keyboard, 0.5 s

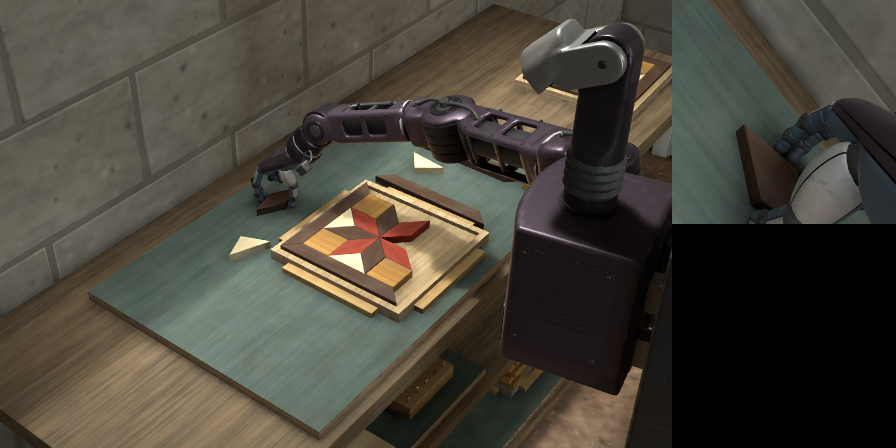R -121 1070 1523, 0 100 0, -92 0 40, 47, tips 12 9 105, 19 69 106, 6 69 106, -8 34 55, -18 32 50. Base. Camera 1924, -1 60 80, 100 1 0

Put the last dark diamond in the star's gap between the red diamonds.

> r1 x25 thumb 1 8 -1 index 0 -11 -1 middle 0 -7 -1 little 0 0 -1
